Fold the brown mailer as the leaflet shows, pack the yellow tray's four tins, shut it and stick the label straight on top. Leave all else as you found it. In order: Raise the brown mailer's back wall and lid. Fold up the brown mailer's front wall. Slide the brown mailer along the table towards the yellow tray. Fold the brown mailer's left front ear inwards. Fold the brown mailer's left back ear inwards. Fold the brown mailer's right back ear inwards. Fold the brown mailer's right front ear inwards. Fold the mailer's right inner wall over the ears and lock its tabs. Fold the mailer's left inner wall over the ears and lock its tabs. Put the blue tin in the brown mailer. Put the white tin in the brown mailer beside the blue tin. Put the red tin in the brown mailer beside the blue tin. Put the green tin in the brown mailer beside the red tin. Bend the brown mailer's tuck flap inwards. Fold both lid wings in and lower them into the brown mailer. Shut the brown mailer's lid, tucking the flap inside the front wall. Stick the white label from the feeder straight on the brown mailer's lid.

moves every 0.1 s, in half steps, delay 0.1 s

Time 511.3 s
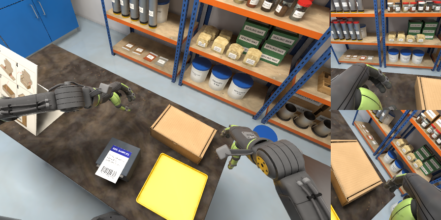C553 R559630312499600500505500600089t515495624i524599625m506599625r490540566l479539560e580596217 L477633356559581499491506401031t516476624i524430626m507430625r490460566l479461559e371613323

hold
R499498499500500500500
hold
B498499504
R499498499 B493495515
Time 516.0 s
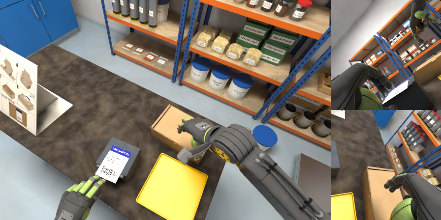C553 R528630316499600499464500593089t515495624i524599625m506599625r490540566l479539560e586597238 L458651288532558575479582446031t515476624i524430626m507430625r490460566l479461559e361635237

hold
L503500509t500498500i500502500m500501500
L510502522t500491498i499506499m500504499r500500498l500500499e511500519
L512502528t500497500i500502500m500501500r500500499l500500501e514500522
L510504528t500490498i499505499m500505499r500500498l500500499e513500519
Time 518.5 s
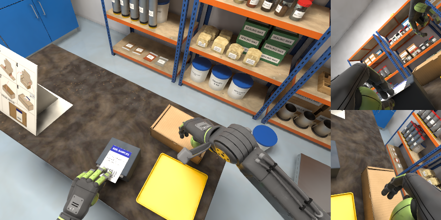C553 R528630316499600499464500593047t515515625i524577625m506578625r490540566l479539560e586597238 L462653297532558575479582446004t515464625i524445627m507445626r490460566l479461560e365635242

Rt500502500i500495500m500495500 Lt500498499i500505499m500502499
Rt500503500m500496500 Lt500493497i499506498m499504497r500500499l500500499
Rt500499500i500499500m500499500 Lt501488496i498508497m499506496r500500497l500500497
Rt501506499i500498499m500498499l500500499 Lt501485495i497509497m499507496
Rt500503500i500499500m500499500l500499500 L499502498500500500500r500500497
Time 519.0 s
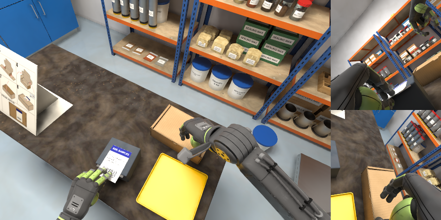C553 R528630316499600499464500593035t515521624i524571625m506571625r490540566l479539560e586597239 L462652297532557575479582447000t515461624i524447626m506446626r490460564l479461557e365635242

Rt500505499i500497499m500497499l500500499 L499494498t501489496i497510496m499508496r500500497l501499498
Rt500507499i499496500m500495499r500500498l500500498 L499476498l501499498
R516504509497496499500t500499500i500501500m500500501r500500501l500501500 L499460498m500506497r500500497l501499498
R547514525495486498500t500498501i500502501m500501501r500500501l500500501 L499448496i498508497r500500497l500500498e495486515
R569522539494480496500t500496501 L499444496m500504498l500500498e495484517
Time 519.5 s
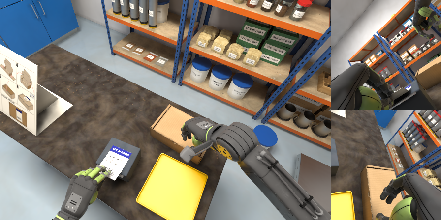C553 R530631318500600498462502592027t515526624i523568625m506568625r490540565l479539559e586597239 L462647297532558575479582446000t515460624i523450625m506449625r490460560l479460555e365634243

R578526544494480494500m500501500 L500444500i498506498r500499497l500500498e498486518
R576528547492480495500 L499442504e500486519
R576526547492478495500 L500438506l500499498e502484523
R576526545494478494500 L523446515502502499500e522492532
R575526543494478494500 L563470528504506499500i499507497r499499499e558508543
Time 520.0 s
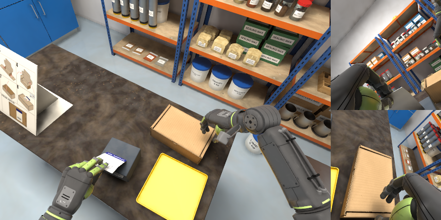C553 R552639331505599491445510583031t515524625i524570626m506570626r490540566l479539560e583597243 L463632298532557575479582446000t515460624i523450626m506449625r490459557l479459552e364630248

R559520534494484496500 L592488537506508498500e581516547
R530508517 L600494541507510495500e587512545
R507500502 L600494541507510495500r500498499e585506542
L599494539505510496500e588502536
L599494539505510496500e588496532
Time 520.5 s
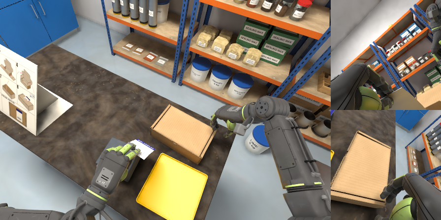C553 R562642337507599489438513577031t515524625i524570626m506570626r490540566l479539560e577597251 L488629309539553575477585452000t515460624i524450625m506448625r490457556l478459551e384632260

L600494540508510497500e589492527
L598496541508510497500e587488524
L596496542505510496500e588486519
L589498546503508497500e585482516
L577502555504506499500e583474517
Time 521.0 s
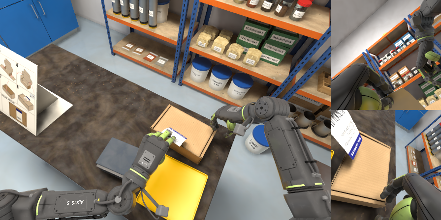C553 R562642337508599489438514577031t515524625i524570626m506570626r490540566l479539560e577597251 L516628321547548574475588458000t515460624i524450625m506448625r490457556l478459551e407630267

L566508564e576458521
L554512572e574456518
L536508557e558470509
L514506527e530488500
L499500504e510496498
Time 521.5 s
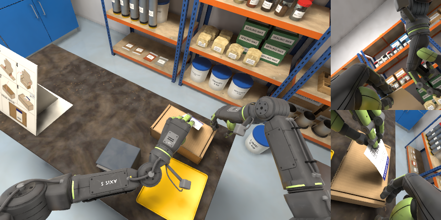C553 R562642337508599489438514577031t515524625i524570626m506570626r490540566l479539560e578597251 L531630337549547574475588460000t515460624i524450625m506448625r490457556l478459551e427621271

hold
hold
hold
L497506497499496496500
L499512496495492493500
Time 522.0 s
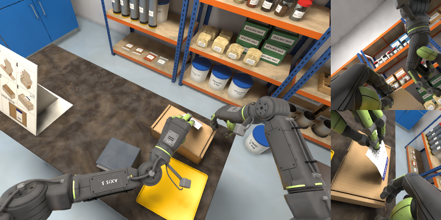C553 R562642337508599489438514577031t515524625i524570626m506570626r490540566l479539560e578597251 L531631337548547574475588460000t515460624i524450625m506448625r490457556l478459551e427621271

L499516496495492491500
L497518497495492493500e517500494
L497524497e515492501
L497526499e513494500
L497526497494500502500
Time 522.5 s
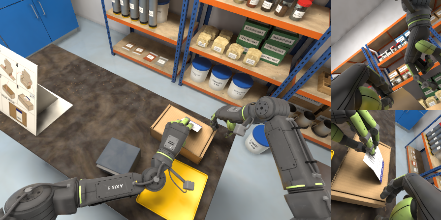C553 R562642336508599489438514577031t515524625i524570626m506570626r490540566l479539560e578597251 L531637336546547575482588455000t515460624i524450625m506448625r490457556l478459551e430622269

R494498500 L495524491488500507500
R476500509 L492522490486500509500
R454504519 L490522489488500509500
R443508525 L490520491488500507500
R442508527 L492518490488500507500
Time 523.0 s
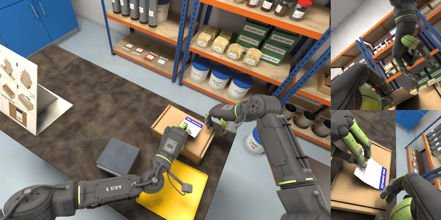C553 R554644340508599489438514577031t515524625i524570626m506570626r490540566l479539560e574598255 L529645334543559569477581446000t515460624i524450625m506448625r490457556l478459551e429624268

R449510523 L493516492486500509500
R456514518 L495514491486500509500
R464518513 L497506492491500505500
R472518510 L498500494
R484510504
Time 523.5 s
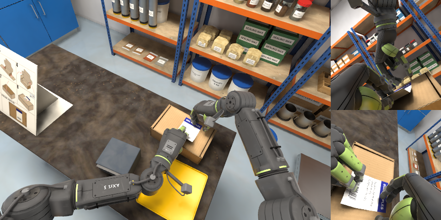C553 R544648346508599489438514577031t515524625i524570626m506570626r490540566l479539560e568600260 L529649333539567563472574439000t515460624i524450625m506448625r490457556l478459551e428624268

R493502498
hold
hold
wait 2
R497496497
hold
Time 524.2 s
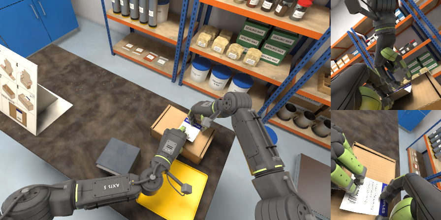C553 R543649346508599489438514577031t515524625i524570626m506570626r490540566l479539560e567601261 L529649333539567563472574439000t515460624i524450625m506448625r490457556l478459551e428624268

R497496497
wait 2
R497502499
R497510499
R499514498
R499514498
Lt502489496
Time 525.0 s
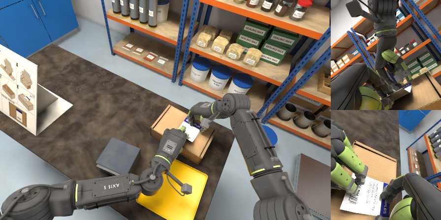C553 R543651346507599489438513577031t515524625i524570626m506570625r490540566l479539560e566602261 L529649333539567563472574439000t515460624i524450625m506448625r490457556l478459551e428624268

hold
hold
Rm500502500 Lt501495498i499503499m500502499
Ri500502500 L497496499t499500500i500501500m500501500
L497494499t500502500i500498500m500498500
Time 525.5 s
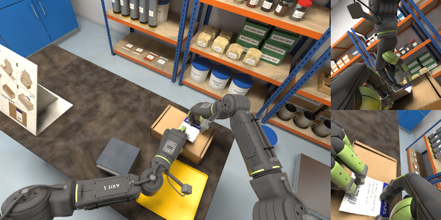C553 R543652346507599489438513577030t515524625i524569625m506569625r490540566l479539560e566602261 L529649333539567563472574439000t515461624i524450625m506448625r490457556l478459551e428624268

L498494501t500504500i501493501m500495500
Rm500502501 L498494501t500511500i500486499m500487500r500501502l500501502
Lt500514500m500488500r500502505l501503503
Ri501502501 L499494498t500514500i499490499r500501504l500502505
Ri501503501 L499494498t500511500r500502506l500501503
